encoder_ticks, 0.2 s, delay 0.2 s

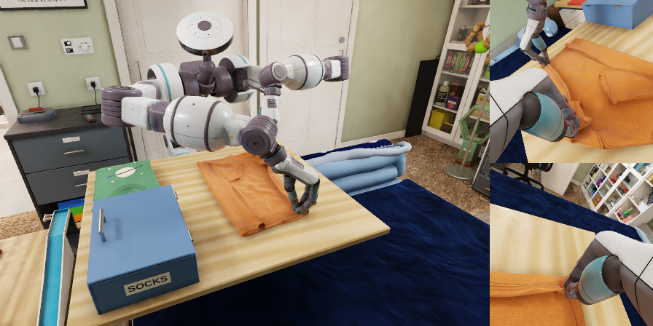R joints -42 146 76 76 108 -49 -12, 929 -93 888, -1 -2 -100, 65 76 -2, 0, tips 19 54 153, 26 65 155, 6 60 154. L joints 136 48 -86 131 75 -72 65, 598 20 948, -10 -8 -99, -90 43 5, 0, tips 19 -52 154, 29 -61 154, 6 -64 155. Torso joints 268. Base. Camera 1467 -595 1407, -76 46 -46, 53 85 -2
1571,3714,2908,2908,3274,1487,1911,0,19,54,153,26,65,155,6,60,154,3598,2589,1068,3541,2902,1228,2782,0,19,-52,154,29,-61,154,6,-64,155,268,0,0,2048

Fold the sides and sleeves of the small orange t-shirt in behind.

1579,3710,2910,2906,3282,1471,1899,0,24,83,141,29,44,146,7,52,150,3598,2589,1068,3541,2902,1228,2782,0,25,-83,141,28,-42,146,7,-54,149,268,0,0,2048
